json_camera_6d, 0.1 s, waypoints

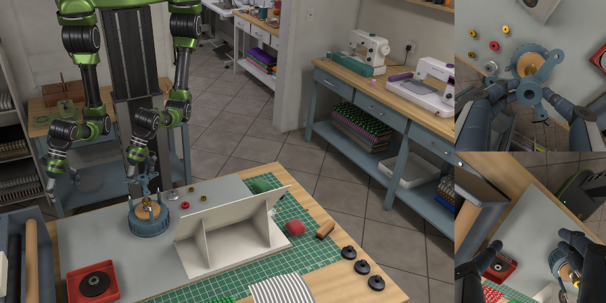R -608 147 1414, 0 83 56, 38 -52 77, 90, tips 0 -54 146, 12 53 146, -12 53 147. L -326 101 1450, 2 82 57, -56 48 -67, 33, tips 0 26 145, 12 -24 147, -12 -25 146. Base. Camera 1971, 0 -83 -55
{"right": {"position": [-0.608, 0.147, 1.414], "rotation": [-0.927, -0.209, 0.313, 0.376, -0.517, 0.769], "gripper": 0.090, "thumb": [0.000, -0.054, 0.146], "index": [0.012, 0.053, 0.146], "middle": [-0.012, 0.053, 0.147]}, "left": {"position": [-0.326, 0.101, 1.450], "rotation": [0.829, 0.306, -0.467, -0.558, 0.484, -0.674], "gripper": 0.033, "thumb": [0.000, 0.026, 0.145], "index": [0.012, -0.024, 0.147], "middle": [-0.012, -0.025, 0.146]}, "base": [0.000, 0.000, 0.000]}

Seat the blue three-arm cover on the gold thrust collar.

{"right": {"position": [-0.608, 0.147, 1.414], "rotation": [-0.927, -0.209, 0.313, 0.376, -0.517, 0.769], "gripper": 0.090, "thumb": [0.000, -0.054, 0.146], "index": [0.012, 0.052, 0.146], "middle": [-0.012, 0.053, 0.147]}, "left": {"position": [-0.325, 0.135, 1.471], "rotation": [0.829, 0.306, -0.467, -0.558, 0.485, -0.673], "gripper": 0.018, "thumb": [0.000, 0.005, 0.138], "index": [0.012, -0.009, 0.142], "middle": [-0.012, -0.007, 0.140]}, "base": [0.000, 0.000, 0.000]}
